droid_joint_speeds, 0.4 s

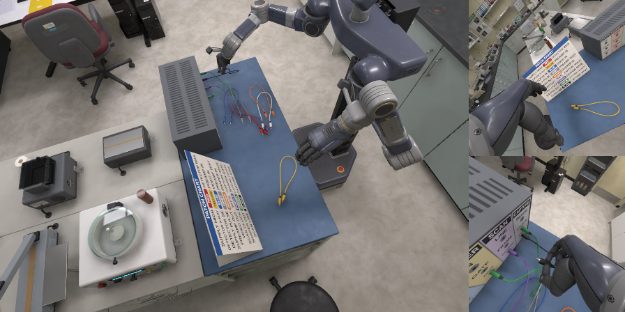R joints 46 84 -81 90 55 -104 129, 551 -286 983, 24 21 -95, 8 -98 -20, 0, tips 18 35 105, 19 56 107, 7 45 62, -10 43 55, -22 42 50. L joints 81 98 -30 86 90 -113 9, 377 432 1260, 0 0 -100, -100 0 0, 96, tips 15 12 123, 21 -106 124, 4 -106 125, -13 -107 122, -28 -104 102. Torso joints 565. Base. Camera 642 760 1994, -2 -47 -88, -96 27 -12

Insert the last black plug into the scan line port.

[-0.12, 0.09, -0.06, -0.17, 0.09, 0.00, 0.13, 1.00, -0.004, -0.019, 0.015, -0.004, 0.017, 0.015, 0.000, 0.000, 0.000, 0.000, 0.000, 0.000, 0.000, 0.000, 0.000, 0.00, 0.00, 0.00, 0.00, 0.00, 0.00, 0.00, 0.00, 0.000, 0.000, 0.000, 0.000, 0.000, 0.000, 0.000, 0.000, 0.000, 0.000, 0.000, 0.000, 0.000, 0.000, 0.000, 0.000, 0.000, 0.000, 0.000]
